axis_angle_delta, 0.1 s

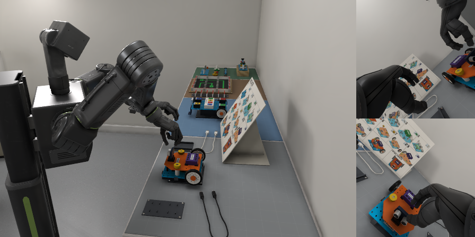R 413 -120 138, 4 -3 -100, 90 -44 5, 21, tips 12 22 105, 20 55 105, 6 56 105, -8 34 55, -18 33 49. L 473 57 147, 45 -34 -83, -66 50 -56, 44, tips 12 -11 104, 20 -67 105, 6 -68 106, -8 -34 56, -18 -33 50. Base. Camera 90 -1062 645, 32 87 -38, 93 -36 -1

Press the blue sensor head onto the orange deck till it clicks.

right position: -1.0 -0.9 5.2; rotation: -0.05 -0.22 -0.97 6.2; gripper: 3.4; thumb: 0.0 -0.8 0.0; index: 0.0 0.9 0.1; middle: 0.0 0.9 0.1; ring: 0.0 0.0 0.0; little: 0.1 0.0 0.0
left position: 0.0 0.0 0.0; rotation: 0.91 -0.22 0.34 0.1; gripper: 4.3; thumb: 0.0 0.0 0.0; index: 0.0 0.1 0.0; middle: 0.0 0.0 0.0; ring: 0.0 0.0 0.0; little: 0.0 0.0 -0.1
base: 0.0 0.0 0.0
